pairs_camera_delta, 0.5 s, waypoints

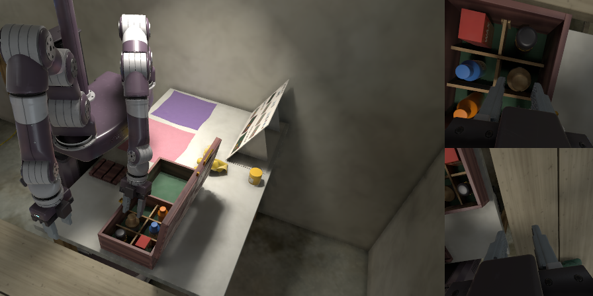R -447 218 923, -11 75 65, -35 59 -73, 42. L -313 220 1176, -20 90 38, -94 -29 19, 44. Base. Camera 1060, 11 -75 -66

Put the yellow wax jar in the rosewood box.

R: position x=+0 y=+0 z=+0 | L: position x=+44 y=-79 z=+20 rotation rx=+11.0 ry=-9.0 rz=-8.5 | base forward=+0 left=+0 turn_left=+0.0
